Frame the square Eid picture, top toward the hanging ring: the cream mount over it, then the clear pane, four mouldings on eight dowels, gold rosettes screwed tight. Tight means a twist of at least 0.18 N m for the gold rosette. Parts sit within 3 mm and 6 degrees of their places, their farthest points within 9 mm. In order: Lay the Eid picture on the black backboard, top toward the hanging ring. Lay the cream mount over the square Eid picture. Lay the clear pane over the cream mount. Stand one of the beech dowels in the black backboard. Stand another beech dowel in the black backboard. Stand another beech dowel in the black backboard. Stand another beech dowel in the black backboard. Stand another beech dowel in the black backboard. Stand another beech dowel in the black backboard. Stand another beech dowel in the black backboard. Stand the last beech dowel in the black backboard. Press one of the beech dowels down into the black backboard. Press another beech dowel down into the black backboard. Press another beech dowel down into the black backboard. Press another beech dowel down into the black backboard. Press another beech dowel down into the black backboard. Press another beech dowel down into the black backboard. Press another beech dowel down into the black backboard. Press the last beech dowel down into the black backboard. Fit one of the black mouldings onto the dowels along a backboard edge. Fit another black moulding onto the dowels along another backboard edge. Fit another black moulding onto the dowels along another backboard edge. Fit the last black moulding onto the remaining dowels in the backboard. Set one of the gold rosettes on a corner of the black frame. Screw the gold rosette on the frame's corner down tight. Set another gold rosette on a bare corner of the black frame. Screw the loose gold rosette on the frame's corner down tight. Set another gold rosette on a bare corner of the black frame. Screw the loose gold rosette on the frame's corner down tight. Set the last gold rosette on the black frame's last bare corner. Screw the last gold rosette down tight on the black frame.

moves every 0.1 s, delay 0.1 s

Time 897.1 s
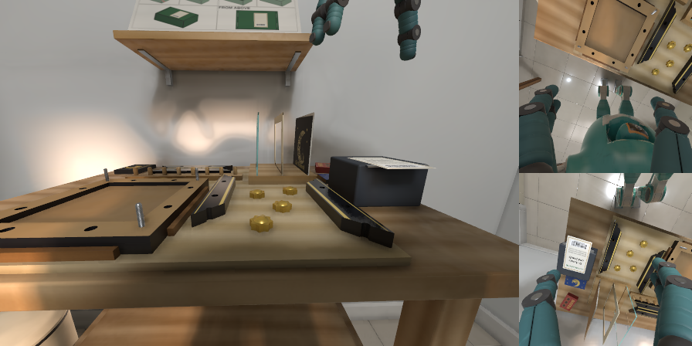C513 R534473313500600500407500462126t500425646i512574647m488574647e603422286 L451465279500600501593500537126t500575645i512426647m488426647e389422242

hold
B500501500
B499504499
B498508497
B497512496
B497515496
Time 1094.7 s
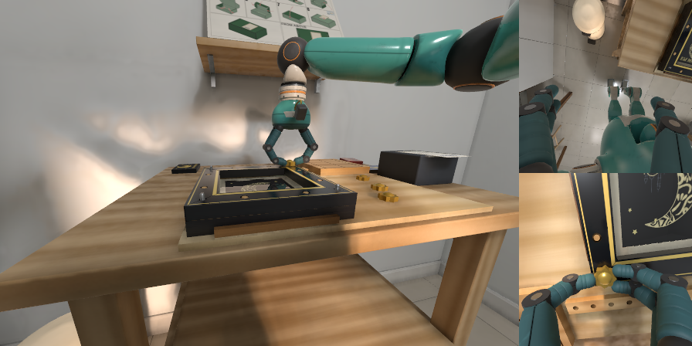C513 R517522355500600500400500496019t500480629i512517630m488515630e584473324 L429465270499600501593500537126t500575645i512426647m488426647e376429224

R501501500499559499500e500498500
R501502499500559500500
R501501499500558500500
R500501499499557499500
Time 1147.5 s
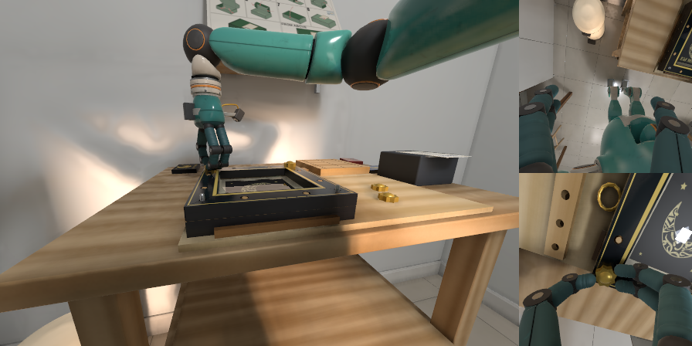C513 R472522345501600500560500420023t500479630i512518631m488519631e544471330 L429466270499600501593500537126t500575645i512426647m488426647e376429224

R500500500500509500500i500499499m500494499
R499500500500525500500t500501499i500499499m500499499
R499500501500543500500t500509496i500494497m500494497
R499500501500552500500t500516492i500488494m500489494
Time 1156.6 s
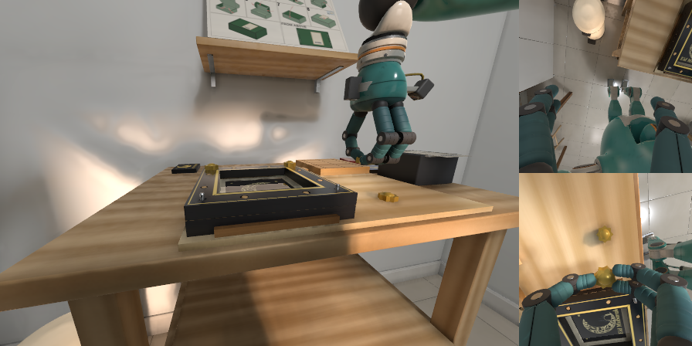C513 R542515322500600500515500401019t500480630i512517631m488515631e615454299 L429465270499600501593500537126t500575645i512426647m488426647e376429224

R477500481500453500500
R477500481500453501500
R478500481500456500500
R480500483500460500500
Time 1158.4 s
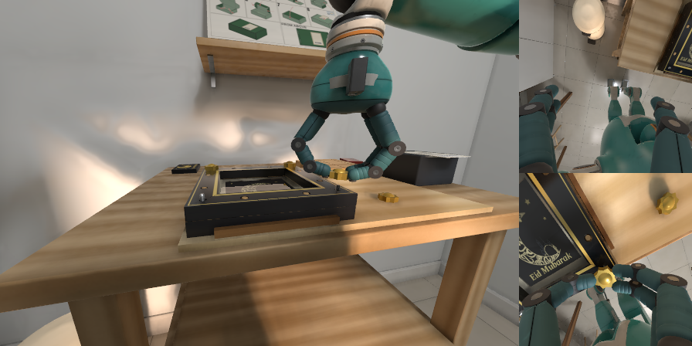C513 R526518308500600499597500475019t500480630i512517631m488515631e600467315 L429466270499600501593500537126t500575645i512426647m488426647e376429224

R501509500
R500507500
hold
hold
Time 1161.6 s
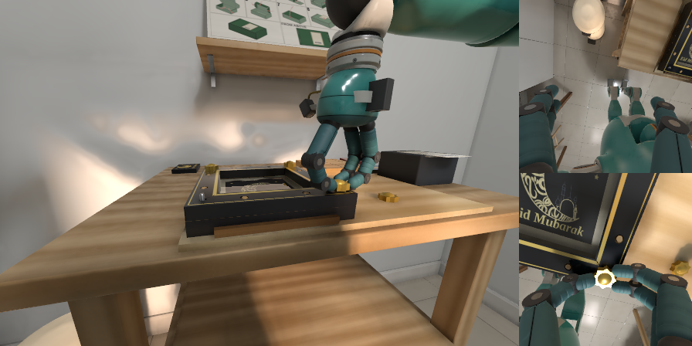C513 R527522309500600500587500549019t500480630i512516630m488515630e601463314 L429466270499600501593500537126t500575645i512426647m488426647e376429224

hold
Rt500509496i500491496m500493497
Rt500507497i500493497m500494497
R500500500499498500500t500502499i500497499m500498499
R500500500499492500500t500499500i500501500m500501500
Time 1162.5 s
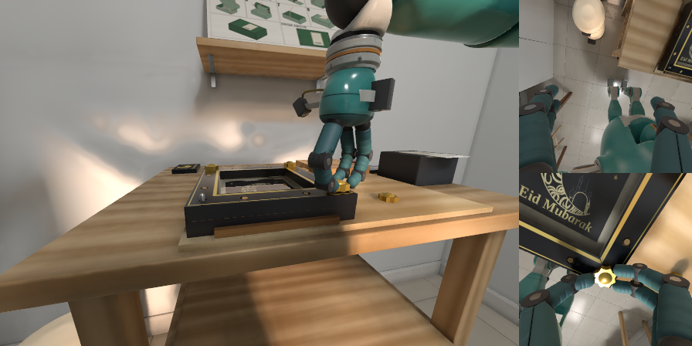C513 R527521309500600500565500576023t500477630i512518631m488517631e601464314 L429466270499600501593500537126t500575645i512426647m488426647e376429224

R499500500500442500500t500499500i500503500m500504500
R500500500500442500500t500501500
R500500500500442500500
R500500500499442500500
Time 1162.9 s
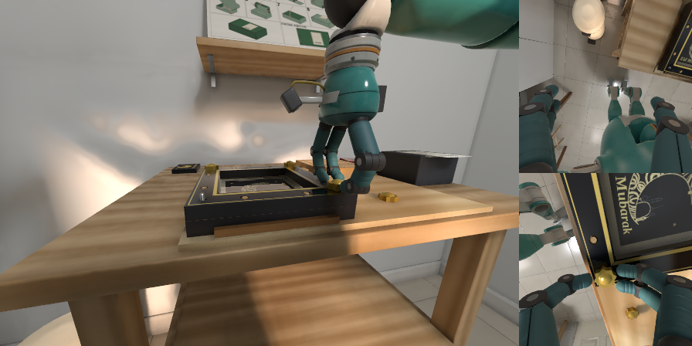C513 R526521309500600500484500599030t500475630i512522631m488522631e601464315 L429465270500600501593500537126t500575645i512426647m488426647e376429224

R500500500499442500500e500499500
R499500501500442501500
R499500500500442501500
R500500500500442500500
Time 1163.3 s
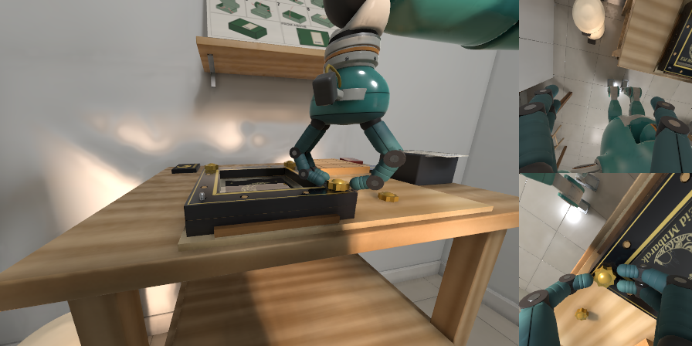C513 R526521309500600500414500551030t500476630i512522631m488522631e601465315 L429465270500600501593500537126t500575645i512426647m488426647e376429224

R500500500500442500500
R499500500500442500500
R500500499500442500500e498501501
R500500499500442500500
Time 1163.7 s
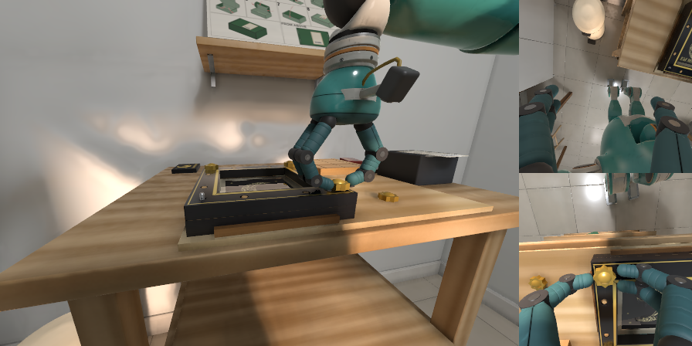C513 R526521309500600499405500467030t500476630i512522631m488522631e600467315 L429465270499600501593500537126t500575645i512426647m488426647e376429224

R500500499500442500500
R500500500500442500500e501499500
R500500500500442500500
R500500500500442500500
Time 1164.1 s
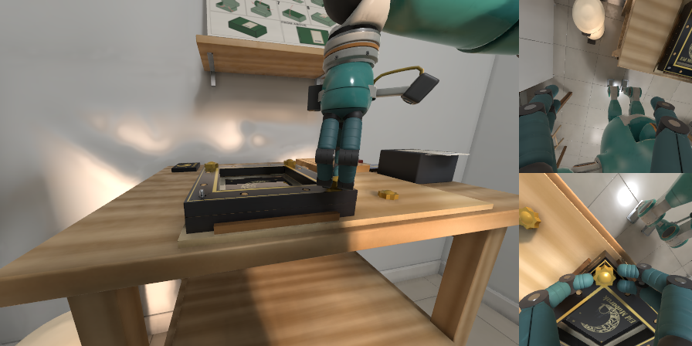C513 R526520309500600499464499407030t500476630i512522631m488522631e600466315 L429465270499600501593500537126t500575645i512426647m488426647e376429224

R501501499500442500500
R501500500500442500500
R500500500500442500500
R500500500500442500500
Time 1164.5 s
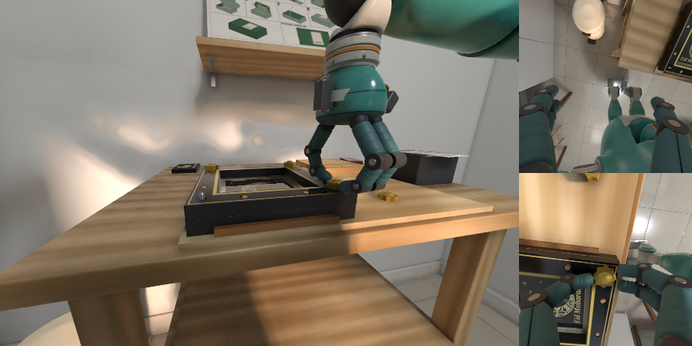C513 R526521309500600500549499413030t500476630i512522631m488522631e600468315 L429465270499600501593500537126t500575645i512426647m488426647e376429224

R501500500500442500500e502499499
R501500500500446500500
R500500500500466500500
hold
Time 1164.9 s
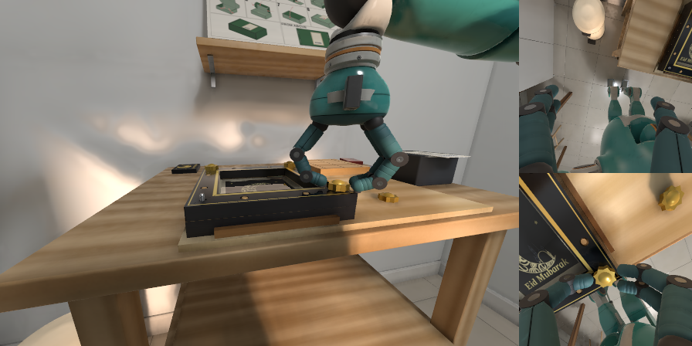C513 R526521309500600500598500479030t500476630i512522631m488522631e600469315 L429466270499600501593500537126t500575645i512426647m488426647e376429224

R500500500500498500500
hold
hold
R500500500500503500500t500505500i500495500m500496500
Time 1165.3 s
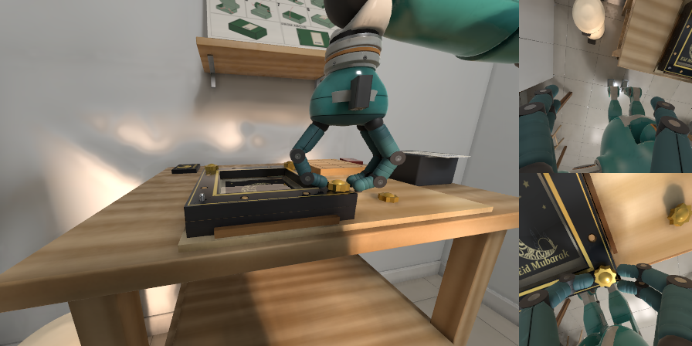C513 R526521308500600500599499490030t500476630i512522631m488522631e600469315 L429466270499600501593500537126t500575645i512426647m488426647e376429224

R500500500500505500500t500506500m500495500
R500500500500506500500i500495500m500495500
R500500500500506500500t500499500i500495500m500495500
R501500500500506500500t500498499i500499500m500495500
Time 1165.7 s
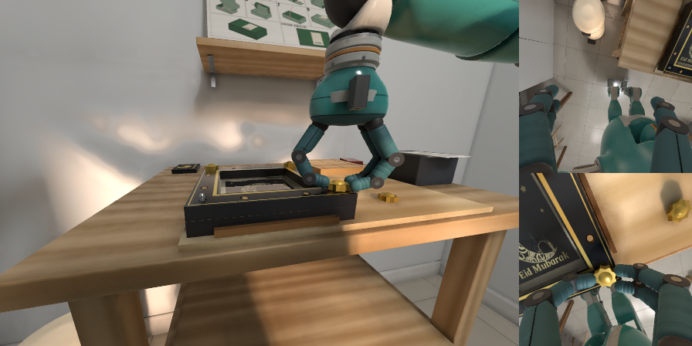C513 R526521308500600500599500484022t500480630i512519631m488518631e600469315 L429466270500600501593500537126t500575645i512426647m488426647e376429224

R500500500500509500500m500495500
R499500500500527500500m500495500
R499500500500546500500t500503499i500497499m500499499
R499500500500555500500t500507497i500494497m500496497
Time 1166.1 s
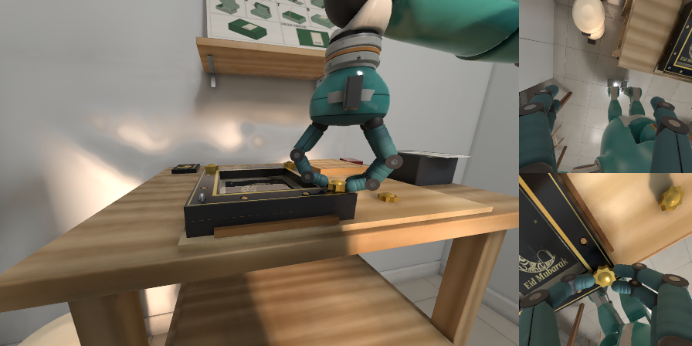C513 R526521308501600500593499462022t500477630i512518631m488514632e600469315 L429466270499600501593500537126t500575645i512426647m488426647e376429224

R499500501500557500500t500509496i500492497m500494496
R500500501500557500500i500494498e502496499
R500500501500557500500i500494497m500493496
R500500500500557500500t500509496i500493497
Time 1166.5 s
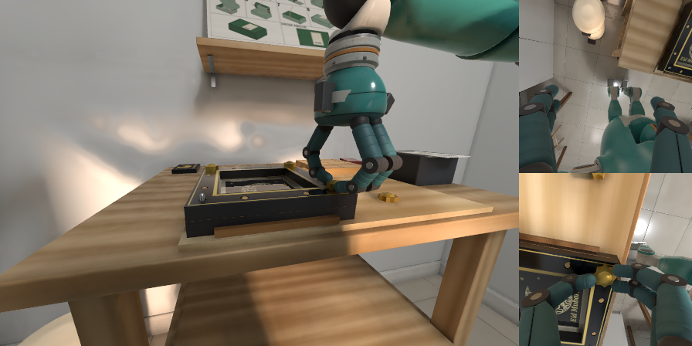C513 R526521308500600499534499406019t500479629i512516631m488515631e600468315 L429466270499600501593500537126t500575645i512426647m488426647e376429224

R500500500500557500500m500492496
R500500500500558500500
R500500500500558499500i500493496e501494500
R501500500500557500500
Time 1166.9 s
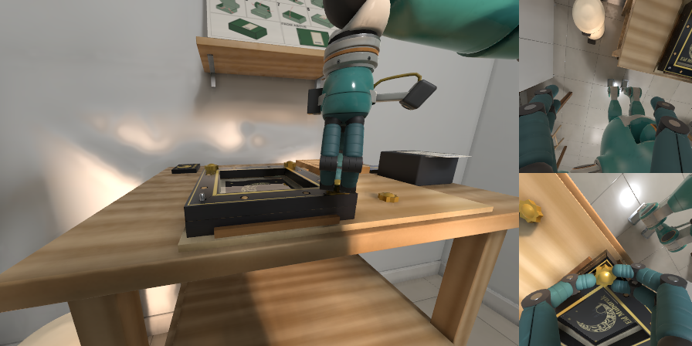C513 R526521309500600500451500413019t500479629i512516631m488514631e600468315 L429466270499600501593500537126t500575645i512426647m488426647e376429224

R501500500500557500500
R500500500500557500500
R500500499500557500500
R500500499500557500500
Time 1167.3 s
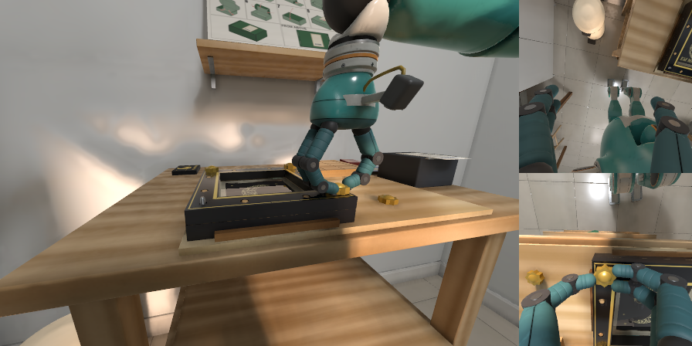C513 R526522309500600500402500480019t500479629i512516631m488514631e600467315 L429467270500600501593500537126t500575645i512426647m488426647e376429224

R500500499500557500500
R500500499500557500500
R500500499500557500500e500495500
R500500499500557500500
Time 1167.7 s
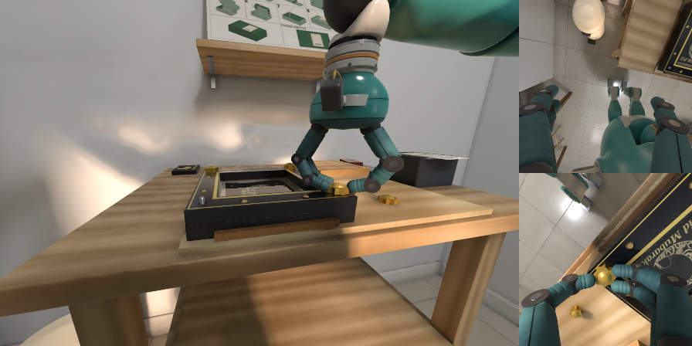C513 R526522309500600500421500561019t500479629i512516631m488514631e601467315 L429467270499600501593500537126t500575645i512426647m488426647e376429223

R499499499500557500500
R499499499500557500500
R499499499500557501500
R499499499501557500500
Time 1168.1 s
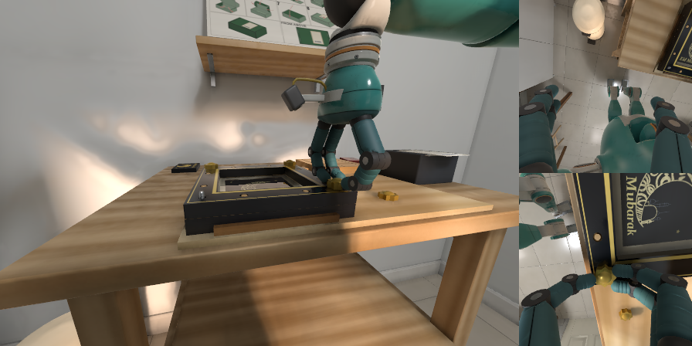C513 R527521309501600499495501600019t500479630i512516631m488514631e601464314 L429465270499600501593500537126t500575645i512426647m488426647e376429224

R499499499500558500500
R499499500500558500500
R499499500500553500500e498496500
R499499500501533500500
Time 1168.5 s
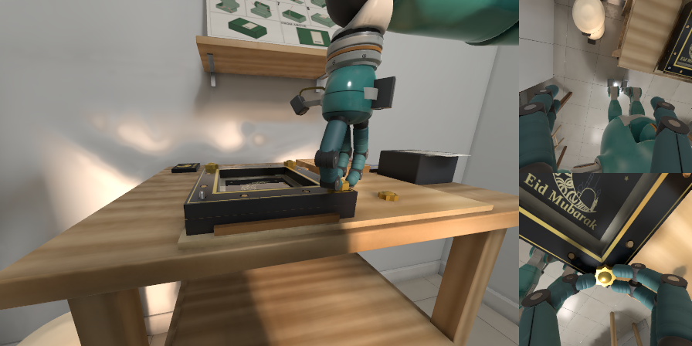C513 R527521309500600499573501569019t500479630i512516631m488515631e601463314 L429465270499600501593500537126t500575645i512426647m488426647e376429224

R499499501501512500500
R499499501500502500500
hold
Rt500507496i500494497m500494496
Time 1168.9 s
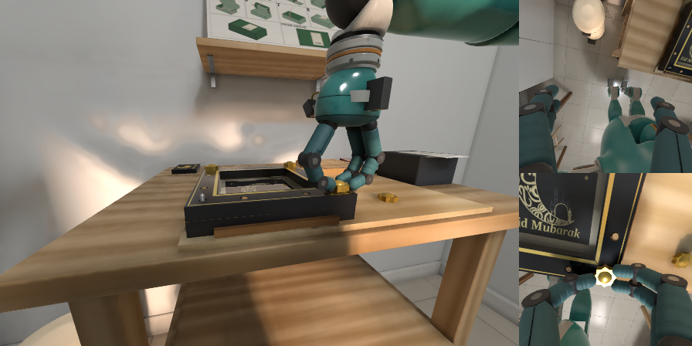C513 R527521309500600500590500545019t500480630i512517631m488515631e601463314 L429466270499600501593500537126t500575645i512426647m488426647e376429224

R499499501500497500500t500502499i500498499m500498499
R499499501500491500500t500499500i500501500m500501500
R499500501500472500500t500498500i500502500m500502500
R500500501500453500500t500496500i500503500m500504500
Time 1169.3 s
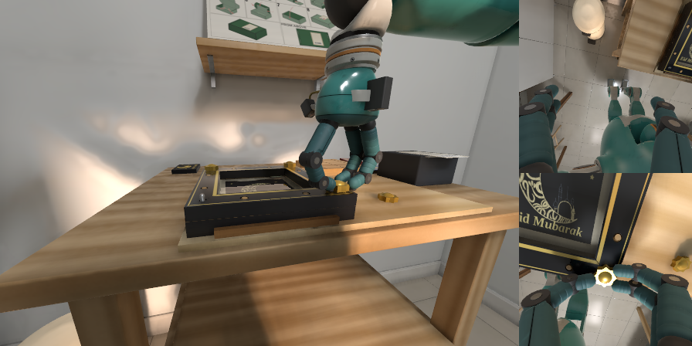C513 R527521309500600500584500554021t500479630i512518631m488515632e601463314 L429466270499600501593500537126t500575645i512426647m488426647e376429224

R500500500500444500500t500495500i500504500m500505500
R500500500500442500500t500498500i500504500m500508499e500499501
R500500500500441500500m500505499
R499500501500442500500t500501500
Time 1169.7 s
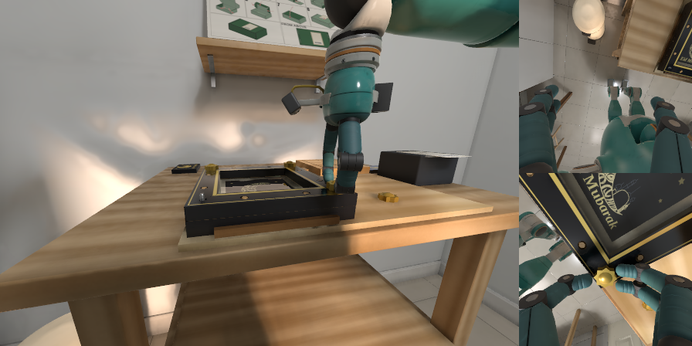C513 R526521309500600500517500599030t500475630i512522631m488522631e601464314 L429466270500600501593500537126t500575645i512426647m488426647e376429224

R499500500499442500500t500501500
R500500500499442500500t500501500m500499500
R500500500500442500500
R500500500500442500500e501499500
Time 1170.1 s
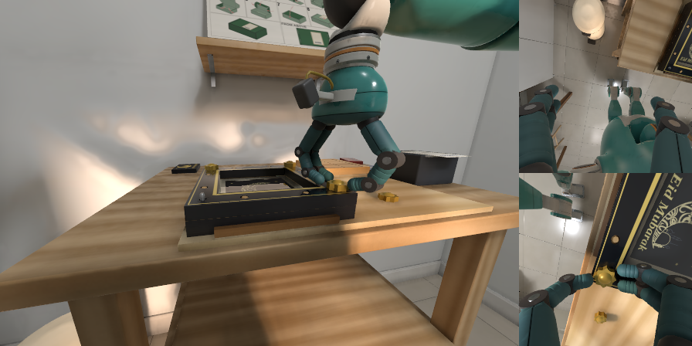C513 R526521309500600499435501576030t500476630i512523631m488523631e601465315 L429465270499600501593500537126t500575645i512426647m488426647e376429224

R499500500500442500500
R499500500500442500500
R500501500500442500500
R500500500500442501500
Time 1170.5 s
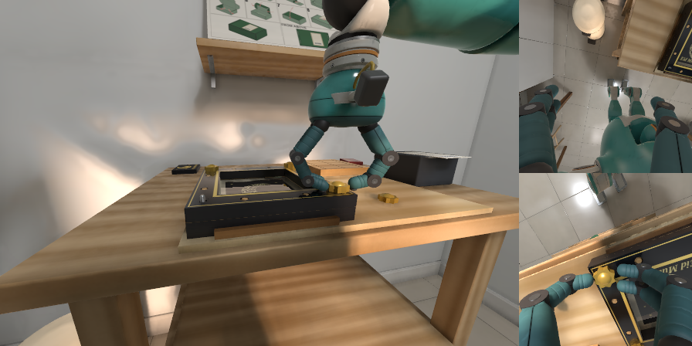C513 R526522309500600500400500499029t500476630i512523631m488522631e600466315 L429466270499600501593500537126t500575645i512426647m488426647e376429224

R500500499500442500500
R500500499500442500500
R500500500500442500500e499499500
R500500500500442500500
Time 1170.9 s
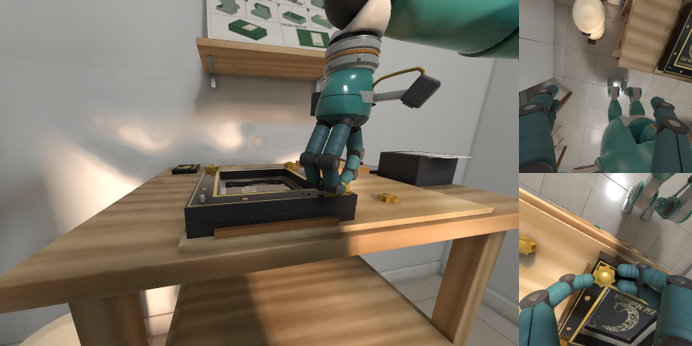C513 R526522309500600500436499423029t500476630i512523631m488522631e600468315 L429466270499600501593500537126t500575645i512426647m488426647e376429224

R500500500500442500500
R500500499500442500500
R500500499500442500500
R500500500500442500500
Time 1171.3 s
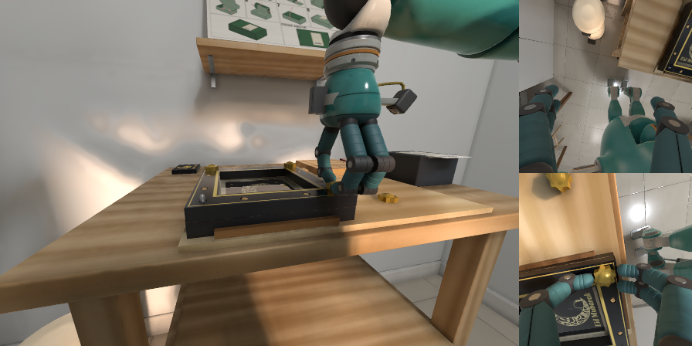C513 R526522308500600499518499402029t500476630i512523631m488522631e600468315 L429466270499600501593500537126t500575645i512426647m488426647e376429224

R501500500500442500500
R501500500500442500500e502498499
R501500500500442500500
R501500500500446500500
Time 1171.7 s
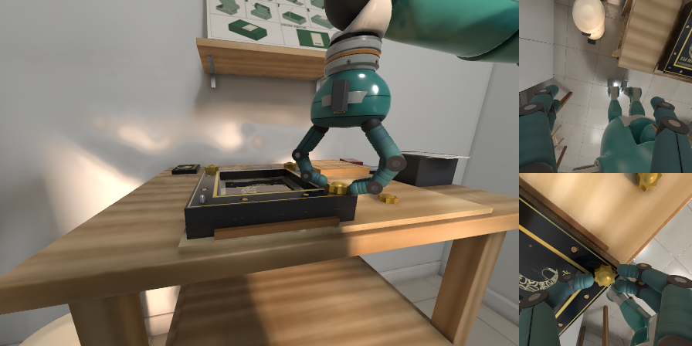C513 R526522308500600500587500451029t500476630i512523631m488522631e600469315 L429466270499600501593500537126t500575645i512426647m488426647e376429224

R500500500500466500500
hold
R500500500500498500500
hold
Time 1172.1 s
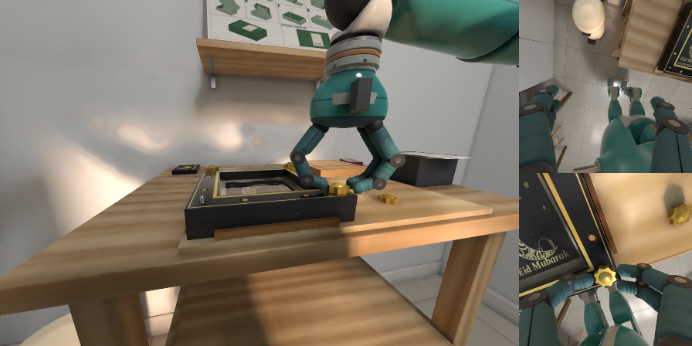C513 R526522308500600500599500490029t500476630i512523631m488522631e600470315 L429466270499600501593500537126t500575645i512426647m488426647e376429224

hold
R500500500500503500500t500504500i500495500m500496500
R500500500500505500500t500505500m500495500
R500500500500506500500i500494500m500495500
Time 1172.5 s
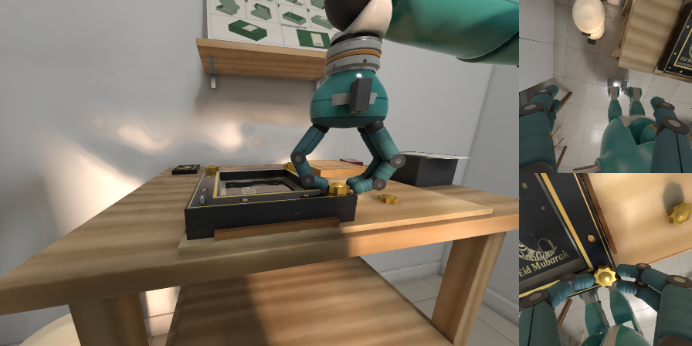C513 R526522308500600500599500487026t500478630i512521631m488521631e600470315 L429466270499600501593500537126t500575645i512426647m488426647e376429224

R500500500500506500500t500498500i500494500m500495500
R500500500500506500500i500499499m500495500
R500500500500509500500i500500499m500495500
R499500500500527500500m500495500
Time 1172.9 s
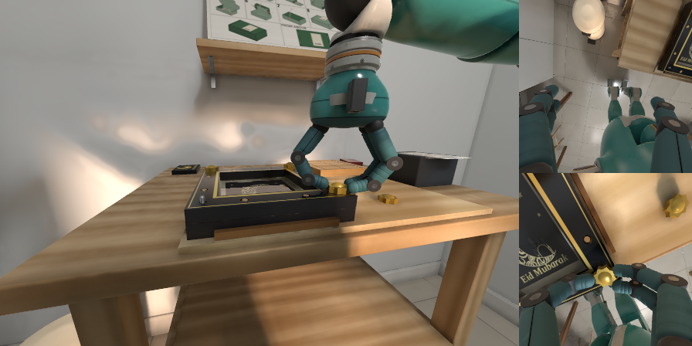C513 R526522308500600500597500478022t500477630i512517631m488515631e600470315 L429466270499600501593500537126t500575645i512426647m488426647e376429224

R499500500500546500500t500504499i500497499m500498499
R499500500500555500500t500508497i500494498m500496497
R499500501500557500500t500511495i500491496m500493495
R499500501500558500500t500513494i500490495m500490494e501495500
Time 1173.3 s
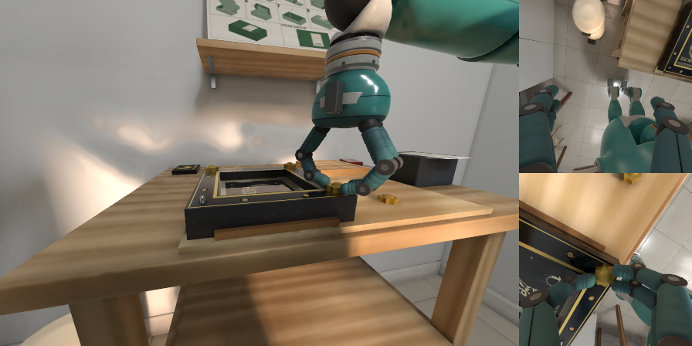C513 R526522308500600499562500422020t500479629i512516630m488515631e600470315 L429466270499600501593500537126t500575645i512426647m488426647e376429224

R500500500500558500500i500489495m500489494
R500500500500557499500
R500500500500557499500t500511494i500490495m500491494
R500500500500557500500t500510495i500491496m500492495
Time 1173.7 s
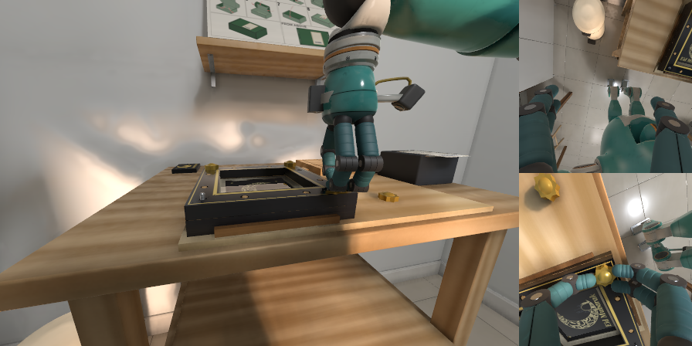C513 R526521309500600500481500402019t500479630i512516631m488515631e600467315 L429465270500600501593500537126t500575645i512426647m488426647e376429224

R500500500500557500500t500511494i500491495m500491495
R501500500500557500500t500512493i500490494m500490494
R501500500500557500500i500489494e503493498
R501500499500557500500
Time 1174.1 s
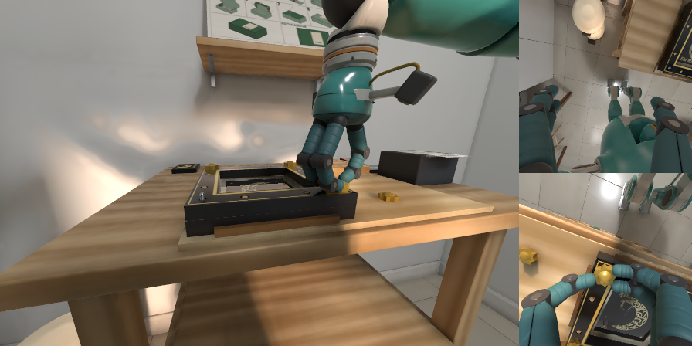C513 R526521309500600500413500450019t500479629i512516631m488515631e600467315 L429465270499600501593500537126t500575645i512426647m488426647e376429224

R500500499500558500500
R500500499500558500500
R500500499500557500500
R500500499500557500500
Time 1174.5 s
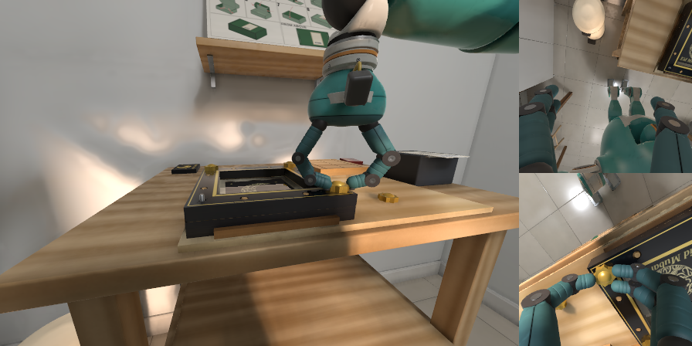C513 R526521309500600499406501534019t500479630i512516631m488515631e600466315 L429466270499600501593500537126t500575645i512426647m488426647e376429224

R500500499500557500500
R500500499500557500500
R500500499501557500500
R499500499501558500500e501495500
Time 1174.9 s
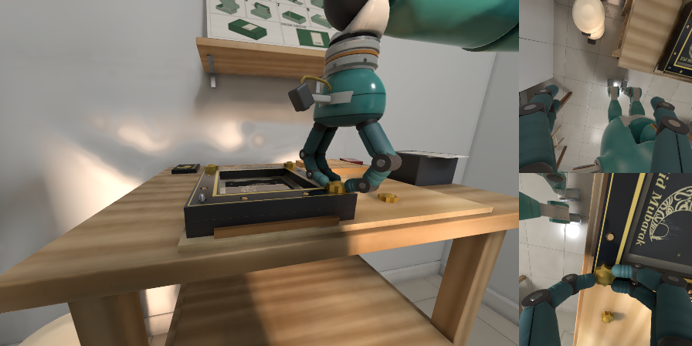C513 R527522309500600499464501593019t500479630i512516631m488515631e601465314 L429466270499600501593500537126t500575645i512426647m488426647e376429224

R499500499500557500500
R499500499500557500500
R499500499500557500500
R499499499500557500500
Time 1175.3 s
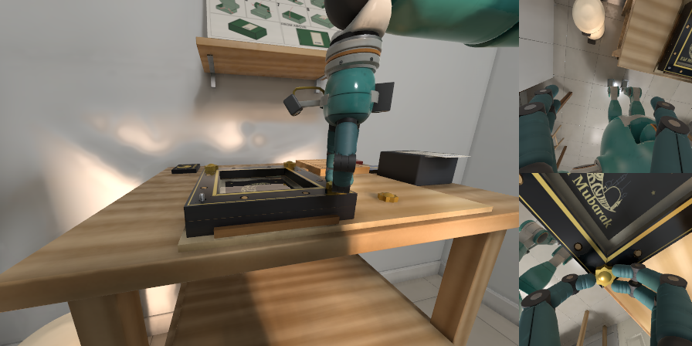C513 R527521309500600499547500588019t500479629i512516631m488515631e601464314 L429466270499600501593500537126t500575645i512426647m488426647e376429224

R499499500500554500500
R499500500500534500500
R499499500501512500500
hold
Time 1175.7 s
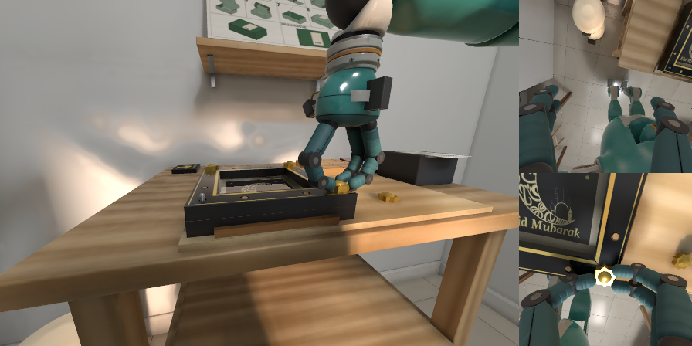C513 R527521309500600499590500544019t500479629i512516631m488515631e601463314 L429466270499600501593500537126t500575645i512426647m488426647e376429224

R499499501500500500500t500511494i500490495m500491495
Rt500512494m500490495
Rt500510495i500491496m500492496
R499500501500497500500t500503499i500497499m500497499
R499500501500491500500t500499500i500501500m500501500
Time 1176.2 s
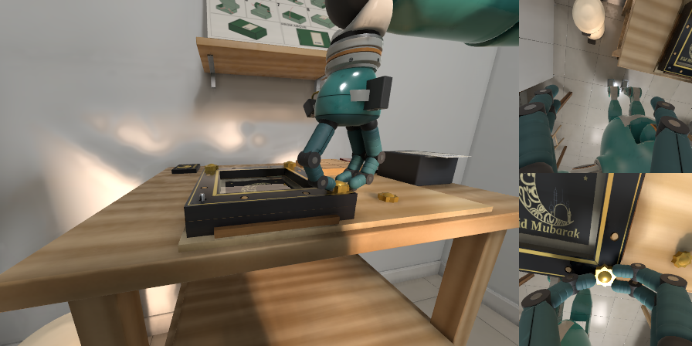C513 R527521309500600500590500544019t500479630i512516631m488515631e601463314 L429466270499600501593500537126t500575645i512426647m488426647e376429224

R499500501500473500500t500497500i500502500m500502500
R499500501500453500500t500496500i500504500m500504500e500500501
R500500500500444500500t500495500i500504500m500505500
R500500500500443500500t500499500i500504500m500508500
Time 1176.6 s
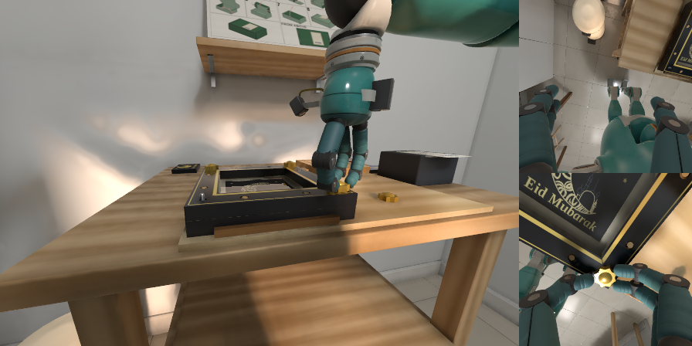C513 R526521309500600500557500582025t500476630i512519631m488517631e601463314 L429466270499600501593500537126t500575645i512426647m488426647e376429224

R500500500499442500500m500506499
R500500501499442500500m500503499e501500500
R500500501500443500500t500501500
R500500500500443500500m500499500
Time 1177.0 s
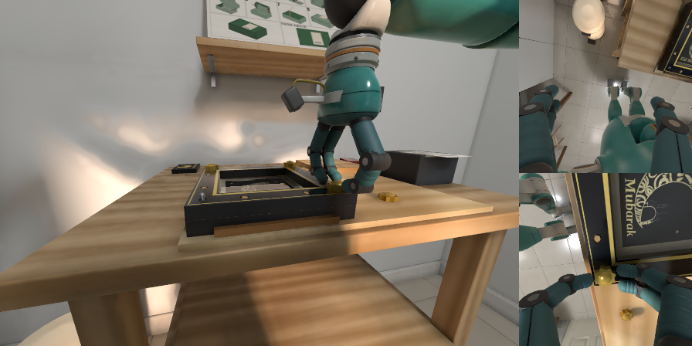C513 R526521309500600499475501597030t500476630i512522631m488523631e601464314 L429465270499600501593500537126t500575645i512426647m488426647e376429224

R499500500500442500500
R499500500500442500500
R499500500500442500500e499500501
R500500500500443500500
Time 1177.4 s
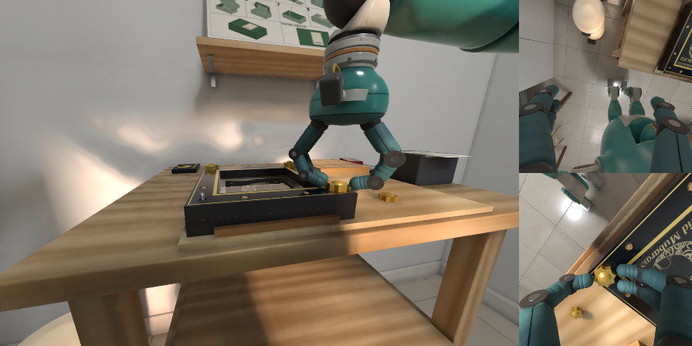C513 R526521309500600500410500543029t500476630i512522631m488523631e600466315 L429465270499600501593500537126t500575645i512426647m488426647e376429224

R500500500500443500500
R500500499499442500500
R500500499499442500500
R500500500500443500500
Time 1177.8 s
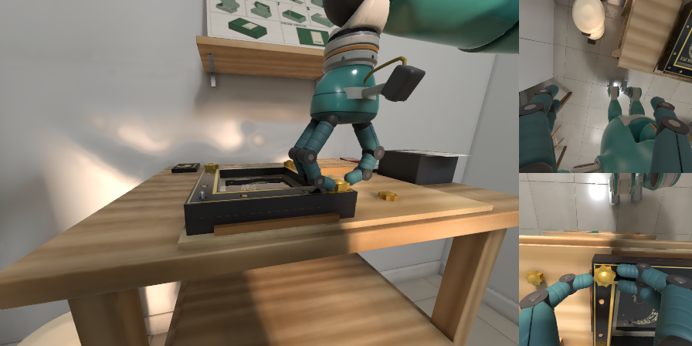C513 R526521309500600499409500459029t500476630i512522631m488523631e600466315 L429465270500600501593500537126t500575645i512426647m488426647e376429224

R500500500500443500500e501499500
R500500499500442500500
R500500499500442501500
R500501499500442500500
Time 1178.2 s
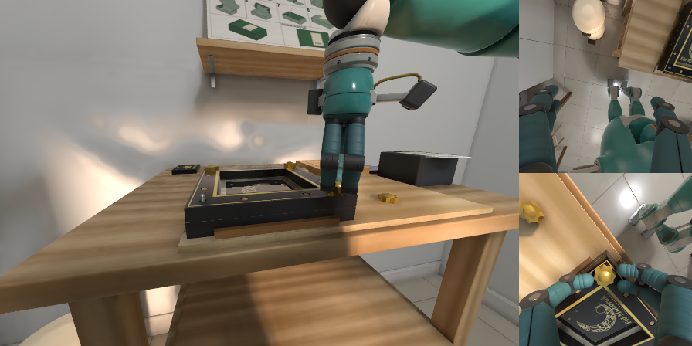C513 R526522309500600499472499404029t500476630i512522631m488523631e600467315 L429466270499600501593500537126t500575645i512426647m488426647e376429224

R500500500500443500500
R500500500500443500500
R501500500500443500500
R501500500500446500500e502498499
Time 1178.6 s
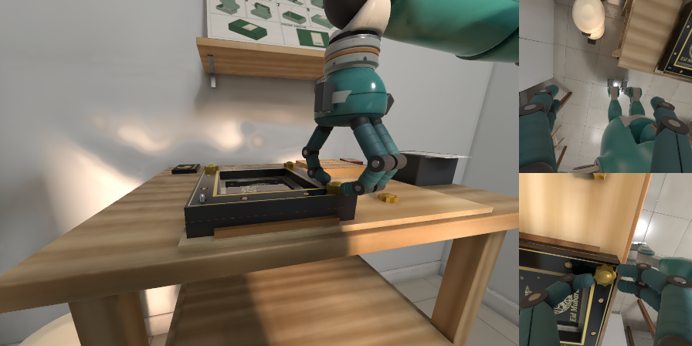C513 R526521308500600499554499416029t500476630i512522631m488523631e600469315 L429466270499600501593500537126t500575645i512426647m488426647e376429224

R500500500500466500500
R500500500500488500500
hold
hold
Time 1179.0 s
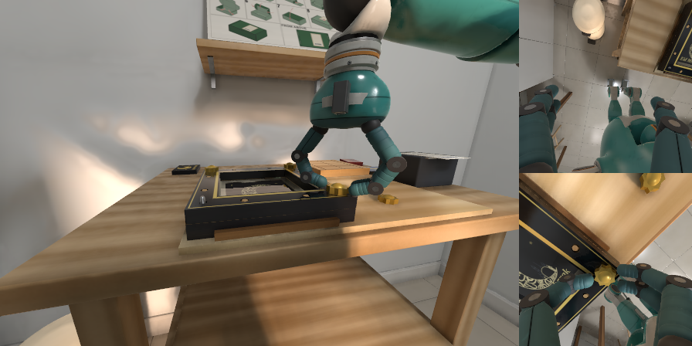C513 R526522308500600499583499445029t500476630i512522631m488523631e600469315 L429467270500600501593500537126t500575645i512426647m488426647e376429224

R500500500500503500500t500504500i500495500m500496500
R500500500500505500500t500505500m500495500
R500500500500506500500i500494500m500495500
R500500500500506500500t500498500i500494500m500495500
